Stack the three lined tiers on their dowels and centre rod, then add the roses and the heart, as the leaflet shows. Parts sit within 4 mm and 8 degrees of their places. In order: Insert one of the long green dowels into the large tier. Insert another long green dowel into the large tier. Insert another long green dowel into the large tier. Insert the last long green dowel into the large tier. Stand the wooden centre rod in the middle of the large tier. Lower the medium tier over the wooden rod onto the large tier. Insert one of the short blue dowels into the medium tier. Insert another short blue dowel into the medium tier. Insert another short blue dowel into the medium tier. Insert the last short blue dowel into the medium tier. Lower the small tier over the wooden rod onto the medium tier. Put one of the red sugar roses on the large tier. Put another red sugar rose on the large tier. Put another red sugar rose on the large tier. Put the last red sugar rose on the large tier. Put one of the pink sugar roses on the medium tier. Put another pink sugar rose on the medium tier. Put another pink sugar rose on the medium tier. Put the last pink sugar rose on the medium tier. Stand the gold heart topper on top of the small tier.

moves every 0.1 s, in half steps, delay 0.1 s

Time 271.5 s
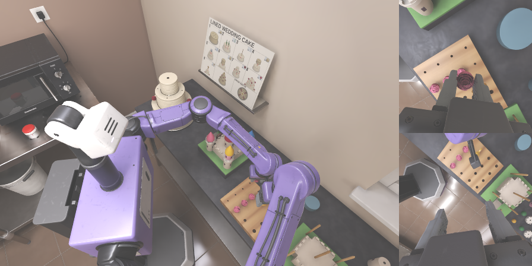C552 R554666311501599514600499499067e513648239 L561725359501598520600499497029e501662406

L431482518499446502500e451322436
L413492522499432502500e435326408
L395508533500422500500e424346391
L382524542500416500500e420378388
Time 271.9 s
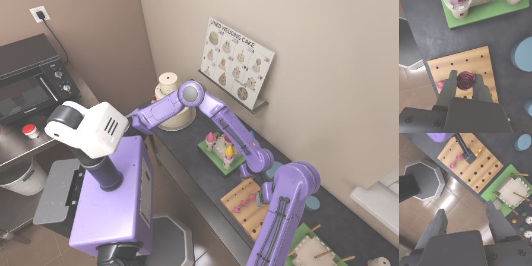C552 R554666310501599514600500499067e513648239 L548723361494598519596500528029e494632397

L372542553501420498500e427410405
L367554562500428500500e439440428
L367560573500450500500e451458442
L371562582500472500500e464474461
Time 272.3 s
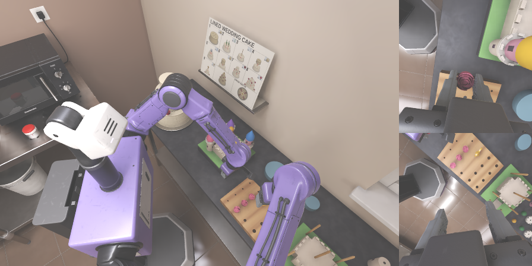C552 R554666310501599514600499499067e513648239 L526730369487598514574500567029e481615381

L379556596502498501500e474480477
L385548608502520501500e484486505
L396536620502540501500
L408524630500554500500
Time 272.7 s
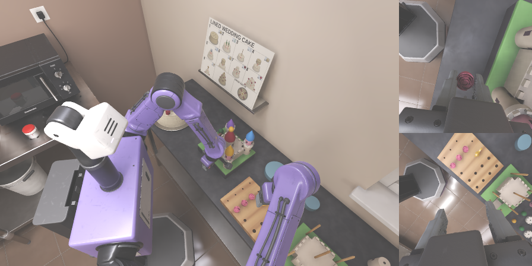C552 R554666310501599514600499499067e513648239 L506740386487598515574499568029e476611376

L419510640500560500500
L430496646500560500500
L440480649502550501500
L449466652502538501500e434476601
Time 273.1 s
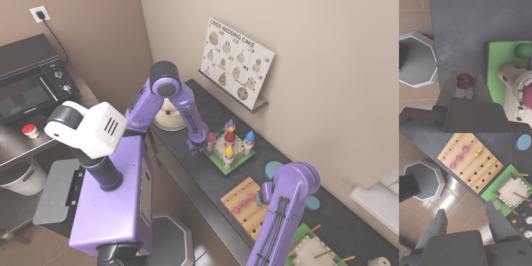C552 R554666310501599514600499499067e513648239 L492741410493598517592499540029e473608386

L455454654
L459444653501504503500
L464436652501484503500
L467428649501468503500e426490541
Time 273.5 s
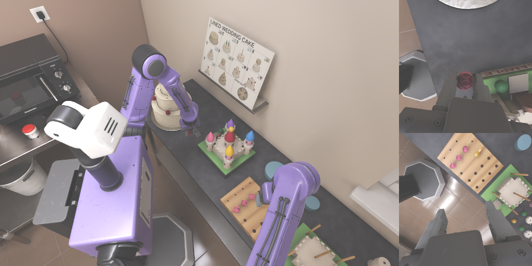C552 R554666311501599514600499499067e513648239 L484734435495598518596499529029e459604404

L470422646504452501500e463494509
L473416643504440501500e506496487
L479412638504432501500e538504481
L480414634501426503500e566516485
